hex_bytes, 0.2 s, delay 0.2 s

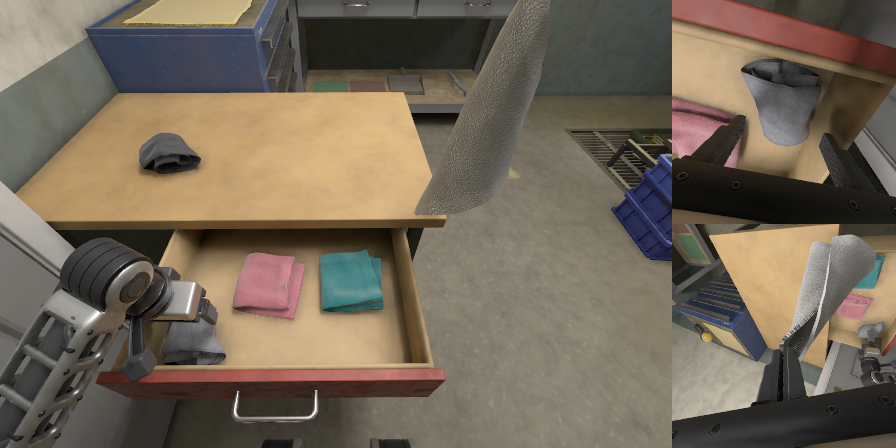R 203 41 345, -51 70 49, 1 58 -82, 3. L -255 471 210, -9 97 21, -100 -9 -2, 88. Base. Head 0 49. Camera 1229, 0 75 66, 100 0 0

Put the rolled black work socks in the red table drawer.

800800800800800800FFF77B81D7718227A680D29B800800800800800
